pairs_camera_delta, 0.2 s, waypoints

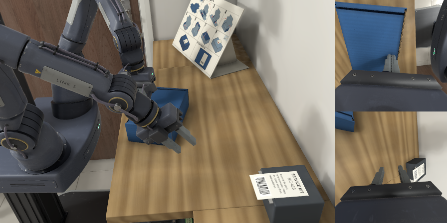R 43 85 821, 66 56 50, 75 -46 -47, 40. L -85 -32 1078, 16 83 54, -95 -2 31, 0. Base. Camera 1507, -8 -82 -56

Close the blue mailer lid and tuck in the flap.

R: position x=+33 y=+20 z=-33 rotation rx=-3.0 ry=+4.5 rz=-7.5 | L: position x=+9 y=-16 z=-2 rotation rx=+0.3 ry=-1.0 rz=+1.3 grip=+5 | base forward=+0 left=+0 turn_left=+0.0
